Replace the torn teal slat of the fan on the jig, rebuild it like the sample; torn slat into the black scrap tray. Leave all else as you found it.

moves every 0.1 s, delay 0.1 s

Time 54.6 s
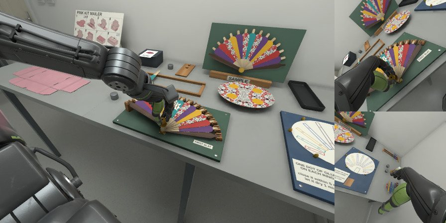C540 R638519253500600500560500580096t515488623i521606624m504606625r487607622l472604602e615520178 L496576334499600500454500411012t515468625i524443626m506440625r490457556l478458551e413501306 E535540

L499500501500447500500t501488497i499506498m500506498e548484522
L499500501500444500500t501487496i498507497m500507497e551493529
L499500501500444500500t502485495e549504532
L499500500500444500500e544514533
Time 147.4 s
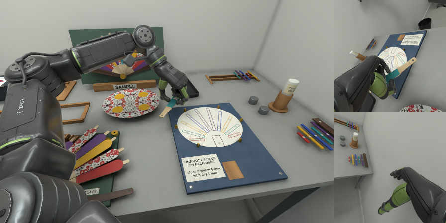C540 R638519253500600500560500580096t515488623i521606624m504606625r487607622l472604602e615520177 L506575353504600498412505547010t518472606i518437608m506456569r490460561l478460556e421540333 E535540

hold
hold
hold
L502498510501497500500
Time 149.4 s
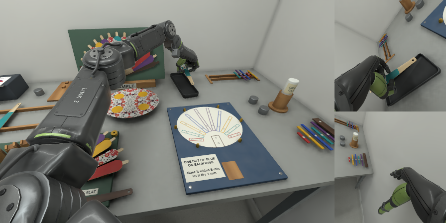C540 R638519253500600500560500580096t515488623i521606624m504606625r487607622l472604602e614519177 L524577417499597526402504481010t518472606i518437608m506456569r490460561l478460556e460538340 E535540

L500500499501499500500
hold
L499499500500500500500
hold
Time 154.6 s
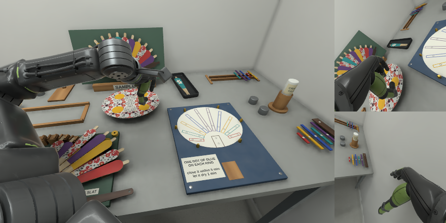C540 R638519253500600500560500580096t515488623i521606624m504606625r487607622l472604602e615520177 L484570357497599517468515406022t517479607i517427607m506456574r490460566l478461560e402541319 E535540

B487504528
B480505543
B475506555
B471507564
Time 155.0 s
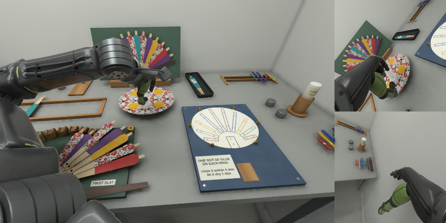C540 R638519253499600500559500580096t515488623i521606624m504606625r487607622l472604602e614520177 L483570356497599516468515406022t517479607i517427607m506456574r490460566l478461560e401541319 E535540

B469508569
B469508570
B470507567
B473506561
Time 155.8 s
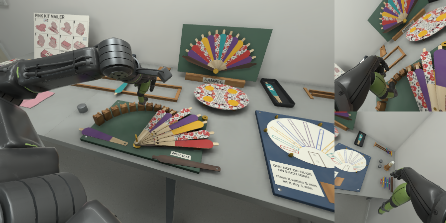C540 R638519253500600500560500580096t515488623i521606624m504606625r487607622l472604602e616520178 L484570357498599517468515406022t517479607i517427607m506456574r490460566l478461560e403541320 E535540

hold
hold
hold
hold
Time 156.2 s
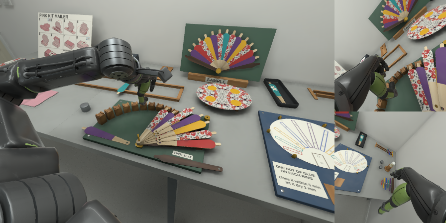C540 R638520253499600500560501580096t515488623i521606624m504606625r487607622l472604602e614520177 L484570357497599517468515406022t517479607i517427607m506456574r490460566l478461560e402541319 E535540

L498499501500499500500t500499500i500501500
L494499509500493499500
L489500519499485498500
L484500530498477497500
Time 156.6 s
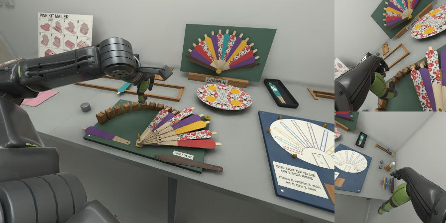C540 R638519253500600500560500580096t515488623i521606624m504606625r487607622l472604602e615520177 L481570361497599516479515403021t517478607i517428607m506456574r490460566l478461560e403541320 E535540

L479500539498471496500
L476501543499467496500
L475501545499465497500
L475500545498465497500e523484514
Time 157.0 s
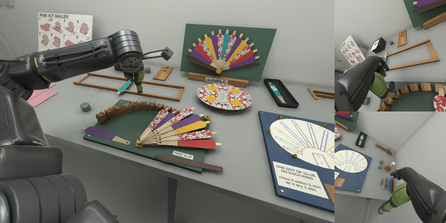C540 R638519253500600500560500580096t515488623i521606624m504606625r487607622l472604602e615520177 L473571377497599511521512403021t517478607i517428607m506456574r490460566l478461560e407539323 E535540

L475500545499465497500e525483514
L475499545499465498500
L475500545499465499500
L477501541499468499500
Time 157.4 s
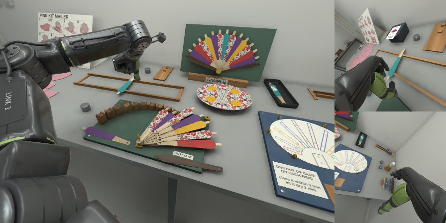C540 R638519253500600500560500580096t515488623i521606624m504606625r487607622l472604602e615520177 L461571399495600505572507431021t517478607i517428607m506456574r490460566l478461560e422531331 E535540

L480501537499471499500
L482507533500474500500
L485520528500478500500
L489528519500485500500
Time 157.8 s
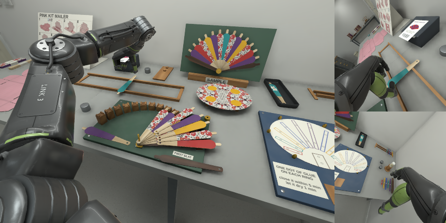C540 R638519253500600500560500580096t515488623i521606624m504606625r487607622l472604602e615520177 L454574412495600502592505461021t517478607i517428607m506456574r490460566l478461560e435531336 E535540

L494527509500493500500
L498520502501498500500e503507502
L499511499e499502500
L500504499
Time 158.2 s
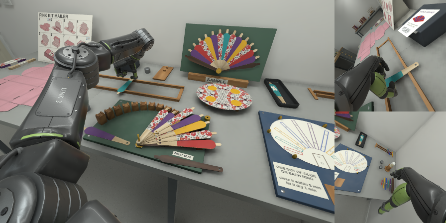C540 R638519253500600500560500580096t515488623i521606624m504606625r487607622l472604602e615520177 L451585416495600502596505471021t517478607i517428607m506456574r490460566l478461560e443536339 E535540

hold
hold
L500499499
hold
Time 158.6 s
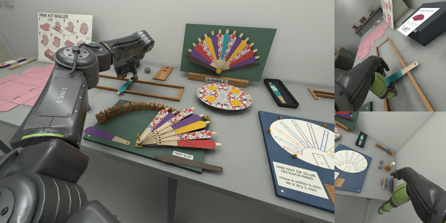C540 R638519253499600500560500580096t515488623i521606624m504606625r487607622l472604602e615520177 L452585416495600502595505471021t517478607i517428607m506456574r490460566l478461560e443537339 E535540

hold
L497507499
L495515500
L496516500
L499511500
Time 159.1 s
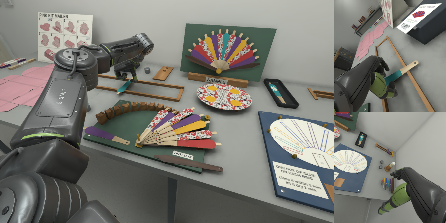C540 R638519253500600500560500580096t515488623i521606624m504606625r487607622l472604602e615520177 L450590416495600502595505471021t517478607i517428607m506456574r490460566l478461560e442539339 E535540

L500505499
hold
hold
Lt501496500i501505500
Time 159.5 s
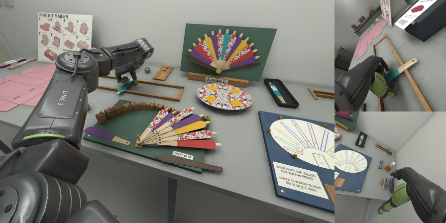C540 R638519253500600500560500580096t515488623i521606624m504606625r487607622l472604602e615520177 L450592416495600502595505471021t517478607i517428607m506456574r490460566l478461560e442540340 E535540

hold
Lt500496500
Lt500497500i500505500
hold
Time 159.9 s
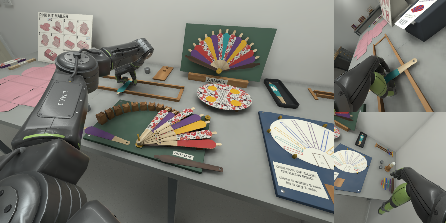C540 R638519253500600500560500580096t515488623i521606624m504606625r487607622l472604602e615520177 L450592416495600502595505471014t517474607i518434607m506456574r490460566l478461560e442540340 E535540

Lt500498500i500505501
Lt500497500i500505500
Li500503500
Lt500500499i500502498m500500499r500500499
Lm500500497r500500498l500500498
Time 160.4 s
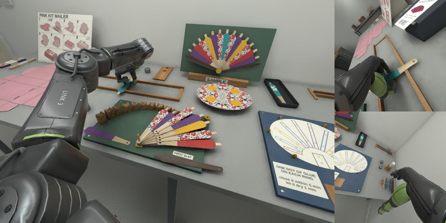C540 R638519253500600500560500580096t515488623i521606624m504606625r487607622l472604602e615520177 L450592416495600502595505471011t517472607i518437609m506456574r490460566l478461560e442540340 E535540

Lr500500497
Lm500500497l501500497
hold
hold
L499496499m500500499r500499499l500499499
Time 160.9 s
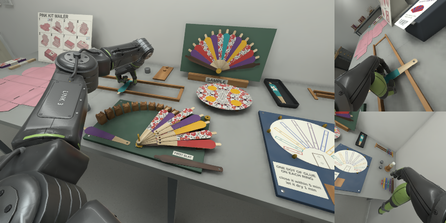C540 R638519253500600500560500580096t515488623i521606624m504606625r487607622l472604602e615520177 L450592416495600502595505471011t517473606i518437608m506456571r490460563l479461557e442540340 E535540

L499491499
L500484499
L500478499
L500475499
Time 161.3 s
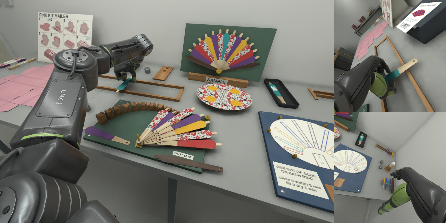C540 R638519253500600500560500580096t515488623i521606624m504606625r487607622l472604602e615520177 L450586416495600502595505471011t517473606i518437607m506456570r490459562l479460556e442537339 E535540

L500477499
L500485499
hold
hold
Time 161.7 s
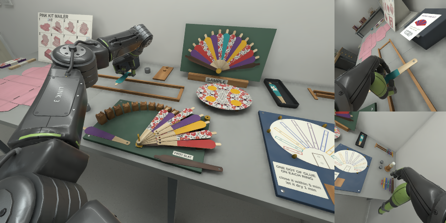C540 R638519253500600500560500580096t515488623i521606624m504606625r487607622l472604602e615520177 L450580416495600502595505471011t517473606i518437607m506456570r490459562l479460556e443535339 E535540

hold
L500488499500501500500
L502479497500504500500e497489496
L509481489500515500500e479486492
L515488481500525499500
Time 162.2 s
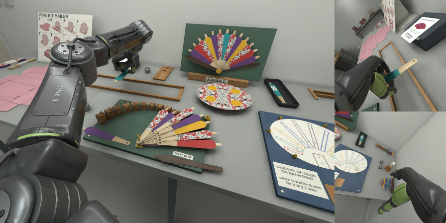C540 R638519253500600500560501580096t515488623i521606624m504606625r487607622l472604602e615520177 L451576416495600502595505468011t517473606i518437607m506456570r490459562l479460556e443533338 E535540

L518492476499532499500
L523496473499539499500
L527499470500544499500
L528499469500546499500e461511481
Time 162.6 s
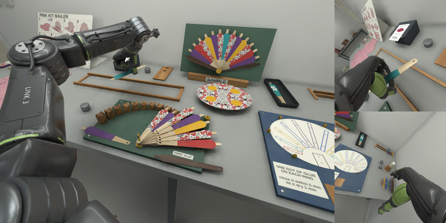C540 R638519253499600500560500580096t515488623i521606624m504606625r487607622l472604602e615520177 L461573405497600503563504423011t517473606i518437607m506456570r490459562l479460556e420533330 E535540

L528498469500546499500e466512481
L528499468500546499500e472514483
L528500468501546500500
L528499469501547500500
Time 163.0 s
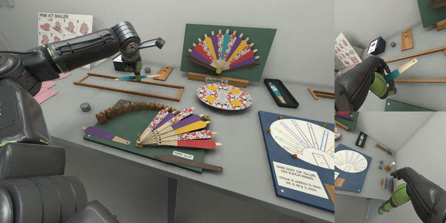C540 R638519253499600500560501580096t515488623i521606624m504606625r487607622l472604602e615520177 L473572391500600505499505400011t517473606i518437607m506456570r490459562l479460556e407539323 E535540

L528500470501547500500
L528500470501546500500
L528500469502546500500
L528499469502546500500
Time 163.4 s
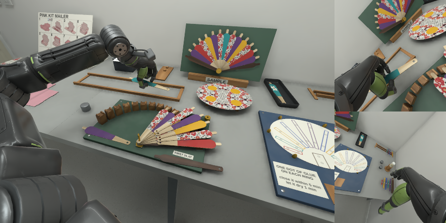C540 R638519253500600500560500580096t515488623i521606624m504606625r487607622l472604602e615520177 L485573378503600506435507425011t517473606i518437607m506456570r490459562l479460556e403543320 E535540

L528499470502546500500
L529499470503546500500e510491508
L528500470503545501500
L528499471504545501500
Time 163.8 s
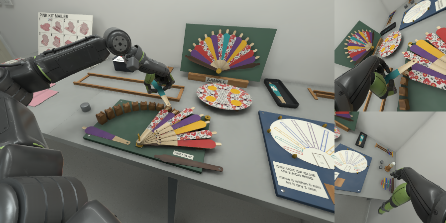C540 R638519253500600500560500580096t515488623i521606624m504606625r487607622l472604602e615520177 L497573365507599508402508484011t517473606i518437607m506456570r490459562l479460556e407540324 E535540

L526500473503541501500
L520500478503533501500
L514500484502523501500e518492510
L507499492501511500500
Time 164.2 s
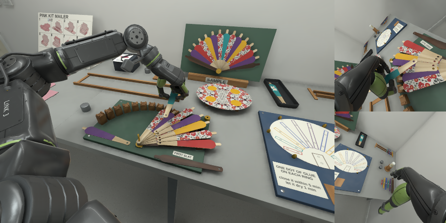C540 R638520253500600500560500580096t515488623i521606624m504606625r487607622l472604602e615520177 L506573355509599509406506535011t517473606i518437607m506456570r490459562l479460556e415538329 E535540

hold
hold
L498499500499500500500
hold
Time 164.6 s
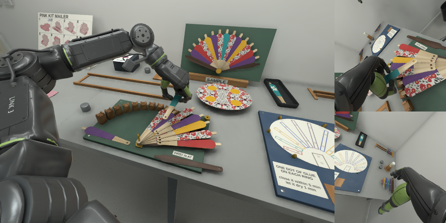C540 R638519253500600500560500580096t515488623i521606624m504606625r487607622l472604602e615520177 L508573353510599509410505544011t517473606i518437607m506456570r490459562l479460556e417537330 E535540

B498499503
B489497516
B476495533
L498497496501500499500 B468493543
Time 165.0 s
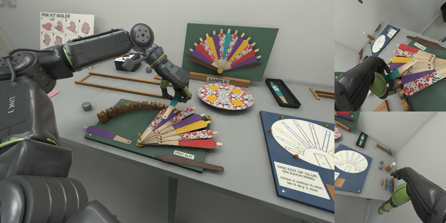C540 R638520253499600499560501580096t515488623i521606624m504606625r487607622l472604602e614520176 L508573352510599507411505544011t517473606i518437607m506456570r490459562l479460556e417536329 E535540

B470494539
B482496524
hold
hold
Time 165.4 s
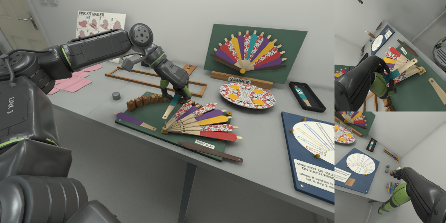C539 R638518253500600501560499580096t515488623i521606624m504606625r487607622l472604602e617520180 L509572353511599509411506544011t517473606i518437607m506456570r490459562l479460556e419537332 E535540

L503503505
hold
hold
hold
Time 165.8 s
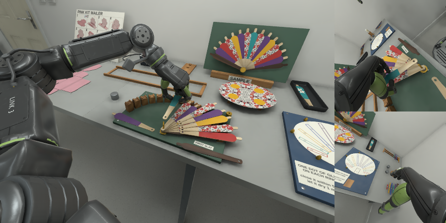C540 R638520253499600500560501580096t515488623i521606624m504606625r487607622l472604602e614520177 L508573352510599508411506544011t517473606i518437607m506456570r490459562l479460556e417537329 E535540

Lt500498500m500500499
hold
hold
hold
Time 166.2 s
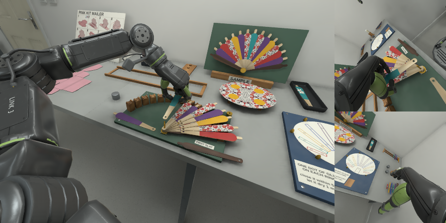C540 R638519253500600500560500580096t515488623i521606624m504606625r487607622l472604602e615520177 L508573353511599508411506544011t518472607i518437608m506456569r490459562l479460556e417537330 E535540

L497507501
L496514503501500499500
L498514502
L502509500
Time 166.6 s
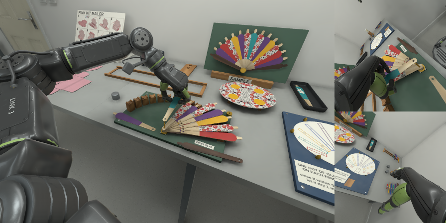C540 R638519253499600500560500580096t515488623i521606624m504606625r487607622l472604602e615520177 L507576354511599509411506544010t518472607i518437608m506456569r490459562l479460556e416538330 E535540

L502505500
L500504500
L498503499
L498503498
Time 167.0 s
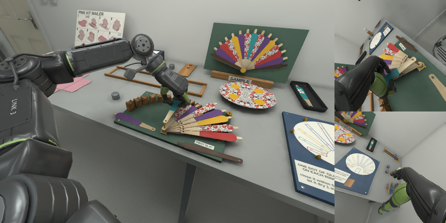C540 R638519253499600500560500580096t515488623i521606624m504606625r487607622l472604602e615520177 L508579354511599509411506544010t518472607i518437608m506456569r490459562l479460556e416539330 E535540

L499503499
L500503501
L500502501
L500501499
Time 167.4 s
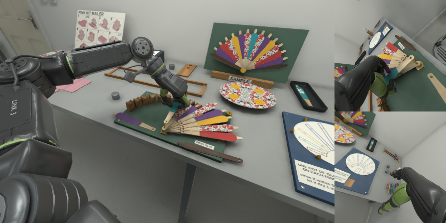C540 R638519253500600500560500580096t515488623i521606624m504606625r487607622l472604602e615520177 L508581354511599509411506544010t518472607i518437608m506456569r490459562l479460556e416540330 E535540

hold
L499500499
hold
hold
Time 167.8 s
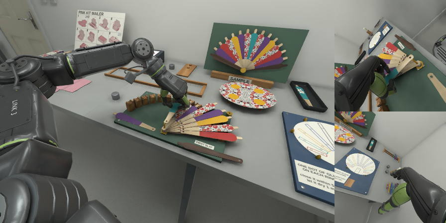C540 R638519253500600500560500580096t515488623i521606624m504606625r487607622l472604602e615520177 L508582354511599509411506544010t518472607i518437608m506456569r490459562l479460556e416540330 E535540

L500496499
L500493499
L500490500
L499490500
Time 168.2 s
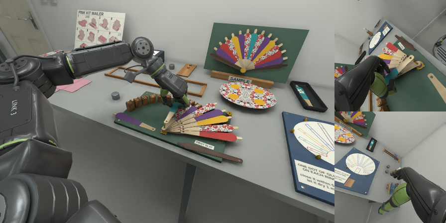C540 R638519253500600500560500580096t515488623i521606624m504606625r487607622l472604602e615520177 L508580354511599509411506544010t518472607i518437608m506456569r490459562l479460556e416539330 E535540

L499491499
L500493499
L500495500
hold
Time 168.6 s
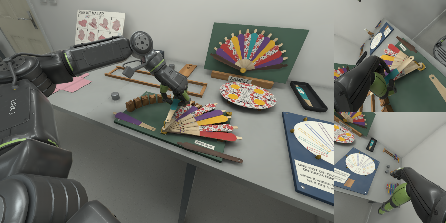C540 R638519253500600500560500580096t515488623i521606624m504606625r487607622l472604602e615520177 L508577354511599509411506544010t518472607i518437608m506456569r490459562l479460556e416539330 E535540

L499498499
hold
hold
L500499500
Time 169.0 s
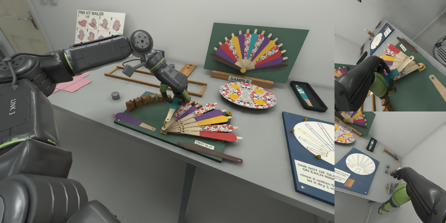C540 R638519253500600500560500580096t515488623i521606624m504606625r487607622l472604602e615520177 L508576354511599509411506544010t518472607i518437608m506456569r490459562l479460556e416539330 E535540

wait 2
L497500499502506500500
L496502499503512499500
L499504498502509499500
L502506498
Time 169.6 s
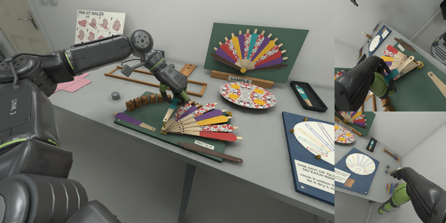C540 R638519253500600500560500580096t515488623i521606624m504606625r487607622l472604602e615520177 L507577354513599510416506554010t518472607i518437608m506456569r490459562l479460556e417539330 E535540

L502505499
L500504501e501497500
L498503500
L498502497
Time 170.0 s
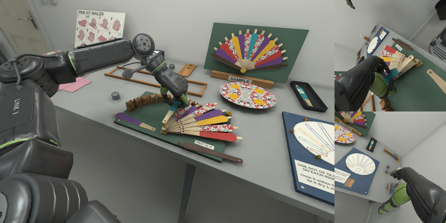C540 R638519253499600500560500580096t515488623i521606624m504606625r487607622l472604602e615520177 L507580354513599510416505554010t518472607i518437608m506456569r490459562l479460556e417539330 E535540

L499503498
L500503501
L500502501
L500501500
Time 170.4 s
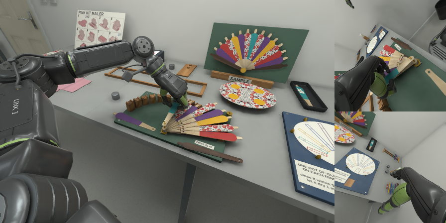C540 R638519253500600500560500580096t515488623i521606624m504606625r487607622l472604602e615520177 L507581354513599510416506555010t518472607i518437608m506456569r490459562l479460556e417539330 E535540

L499501499
L499500499
hold
hold
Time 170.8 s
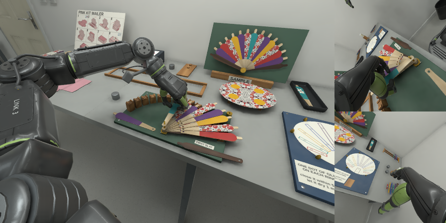C540 R638519253500600500560500580096t515488623i521606624m504606625r487607622l472604602e615520177 L507582353513599510416506554010t518472607i518437608m506456569r490459562l479460556e417540330 E535540

L499505500497499501500
L499511501494499503500
L501509500495502503500
L502504499497503501500
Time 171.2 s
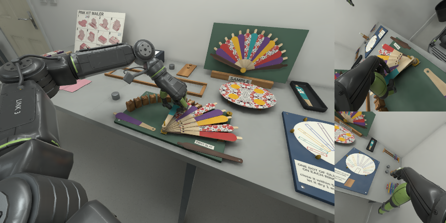C540 R638519253500600500560500580096t515488623i521606624m504606625r487607622l472604602e615520177 L507585354510599505416506554010t518472607i518437608m506456569r490459562l479460556e419540332 E535540

L499501499498500501500
L497500500498496501500
L499500500499499501500
L502501499499503500500
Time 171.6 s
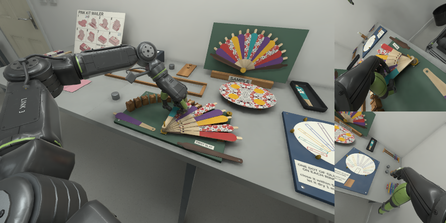C540 R638519253499600500560500580096t515488623i521606624m504606625r487607622l472604602e615520177 L507586353509600502415507553010t518472607i518437608m506456569r490459562l479460556e419540332 E535540

L501501499499501500500
L498501500499498500500
L497501500501498500500
L499502499503500499500i500502500
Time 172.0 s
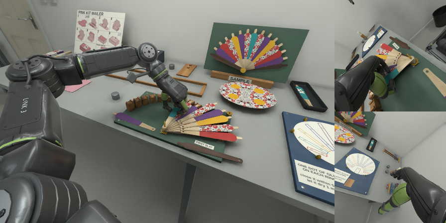C540 R638519253499600500560500580096t515488623i521606624m504606625r487607622l472604602e615520177 L507587353509600501416507553010t517472607i518437608m506456569r490459562l479460556e420541332 E535540

Li500501500
Lt500501500i500499500
Lt500504501i500497500
Lt499506500i499494499
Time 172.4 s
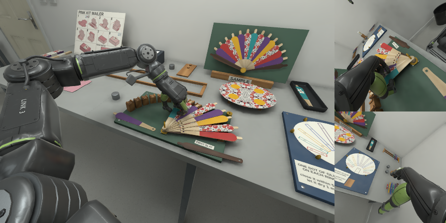C540 R638519253500600500560500580096t515488623i521606624m504606625r487607622l472604602e615520177 L507587353510599503416506554011t517472607i518436608m506456569r490459562l479460556e419541332 E535540

Lt500506501i499491500m500500502r500500502l500500502
Lt500504499i499492500m500500504
Li500496500r500501503
Lt500500499i500499500m500500503r500500502l500500501
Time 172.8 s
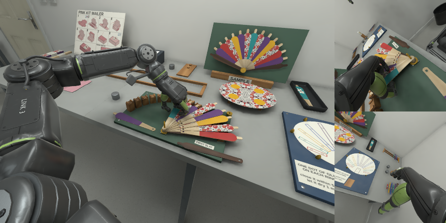C540 R638519253500600500560500580096t515488623i521606624m504606625r487607622l472604602e615520177 L507587353510599503416506554022t517478607i517427608m506456572r490459564l478460557e419541332 E535540

Li500501500r500500502l500500501
Lm500500501r500500501
hold
Lm500500501l501501501
L500497499
L500489499500501500500
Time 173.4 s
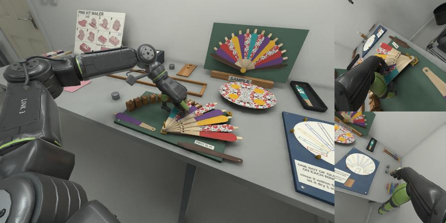C540 R638519253500600500560500580096t515488623i521606624m504606625r487607622l472604602e615520177 L507587353509600503416506554021t517478606i517428607m506456574r490460566l479461559e419541332 E535540

L502481500500502500500
L516479501500509502500
L532483501499518504500e548484518
L543491501498524505500e566485520
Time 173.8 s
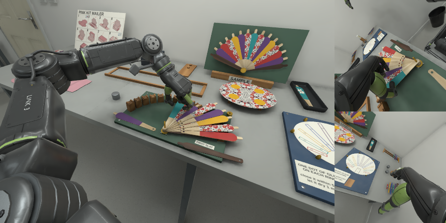C540 R638519253500600500560500580096t515488623i521606624m504606625r487607622l472604602e615520177 L514579354507600501424505565021t517478606i517428607m506456574r490460566l479461559e431537336 E535540

L544499501498525504500e571491516
L533506500499518503500e553500509
L517510499499510502500e530505504
L505508499
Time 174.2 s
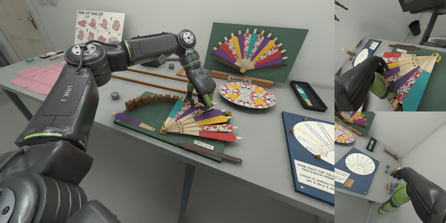C540 R638520253499600500560501580096t515488623i521606624m504606625r487607622l472604602e614520177 L528581354501600497445503583021t517478606i517428607m506456574r490460566l479461559e453536340 E535540

L501504500500502500500
hold
L500500500
hold
